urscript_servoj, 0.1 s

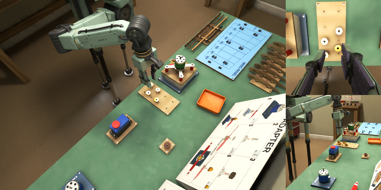R joints 72 102 -67 109 106 -100 -150, 673 -105 976, 14 4 -99, 20 -98 -1, 32. Torso joints 590. Camera 1095 -364 1648, -47 24 -85, 56 83 -8
servoj([1.2492, 1.7859, -1.1617, 1.8978, 1.8498, -1.7461, -2.6160])
rq_move(186)
set_torso([0.590])

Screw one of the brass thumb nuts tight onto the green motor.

servoj([1.2236, 1.7694, -1.2648, 1.8640, 1.8343, -1.7723, -2.5954])
set_torso([0.589])
